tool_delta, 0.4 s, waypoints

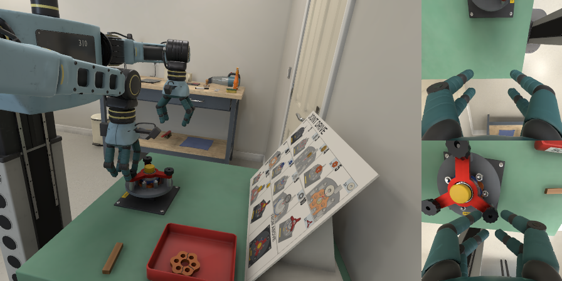R -196 304 554, -1 100 0, -4 -1 -100, 30, tips 18 -24 131, 19 22 131, -19 13 128, -19 -13 128. L -103 228 803, 0 100 0, -98 0 20, 60, tips 18 38 131, 19 -38 131, -19 -38 131, -19 38 131. Base. Camera 403, 3 34 94, 100 -9 0

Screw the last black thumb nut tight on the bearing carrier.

R511517500499500367499t500502500i500500500m500508503r500490503 L500500500500500500501t500500500i500500500m500500500r500500500 B500500500
